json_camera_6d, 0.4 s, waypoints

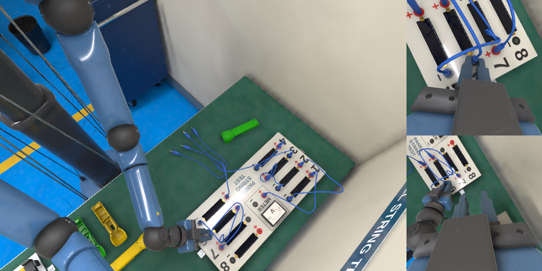R -17 392 633, 48 22 85, 34 85 -41, 27. L 12 353 894, 67 25 70, 14 89 -44, 12. Base. Camera 1011, -1 -44 -90
{"right": {"position": [-0.017, 0.392, 0.633], "rotation": [0.813, -0.481, -0.329, 0.337, 0.848, -0.409], "gripper": 0.027}, "left": {"position": [0.012, 0.353, 0.894], "rotation": [0.729, -0.393, -0.560, 0.135, 0.885, -0.445], "gripper": 0.012}, "base": [0.000, 0.000, 0.000]}

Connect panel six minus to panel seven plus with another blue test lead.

{"right": {"position": [-0.017, 0.392, 0.633], "rotation": [0.813, -0.481, -0.329, 0.337, 0.848, -0.409], "gripper": 0.027}, "left": {"position": [0.012, 0.353, 0.893], "rotation": [0.728, -0.394, -0.562, 0.136, 0.886, -0.444], "gripper": 0.027}, "base": [0.000, 0.000, 0.001]}
